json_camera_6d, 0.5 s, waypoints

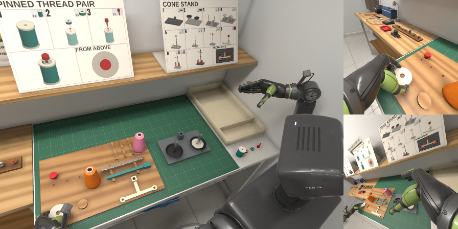R 323 -77 851, -88 48 -5, -41 -69 60, 96, tips 15 -12 123, 21 106 124, 4 106 125, -13 107 122, -28 104 102. L -425 367 767, -13 5 99, 99 7 12, 37, tips 15 -10 124, 15 -81 125, 7 -43 66, -9 -40 58, -21 -39 53. Base. Camera 1681, 14 -70 -70
{"right": {"position": [0.323, -0.077, 0.851], "rotation": [-0.253, -0.547, -0.798, -0.412, -0.685, 0.601], "gripper": 0.096, "thumb": [0.015, -0.012, 0.123], "index": [0.021, 0.106, 0.124], "middle": [0.004, 0.106, 0.125], "ring": [-0.013, 0.107, 0.122], "little": [-0.028, 0.104, 0.102]}, "left": {"position": [-0.425, 0.367, 0.767], "rotation": [0.063, -0.996, 0.056, 0.990, 0.070, 0.122], "gripper": 0.037, "thumb": [0.015, -0.010, 0.124], "index": [0.015, -0.081, 0.125], "middle": [0.007, -0.043, 0.066], "ring": [-0.009, -0.040, 0.058], "little": [-0.021, -0.039, 0.053]}, "base": [0.000, 0.000, 0.000]}

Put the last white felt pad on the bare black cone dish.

{"right": {"position": [0.323, -0.077, 0.850], "rotation": [-0.252, -0.548, -0.797, -0.412, -0.685, 0.601], "gripper": 0.096, "thumb": [0.015, -0.012, 0.123], "index": [0.021, 0.106, 0.124], "middle": [0.004, 0.106, 0.125], "ring": [-0.013, 0.107, 0.122], "little": [-0.028, 0.104, 0.102]}, "left": {"position": [-0.399, 0.337, 0.749], "rotation": [0.097, -0.993, 0.060, 0.991, 0.103, 0.091], "gripper": 0.022, "thumb": [0.016, -0.026, 0.123], "index": [0.016, -0.066, 0.123], "middle": [0.007, -0.044, 0.063], "ring": [-0.010, -0.041, 0.057], "little": [-0.021, -0.040, 0.052]}, "base": [0.000, 0.000, 0.000]}
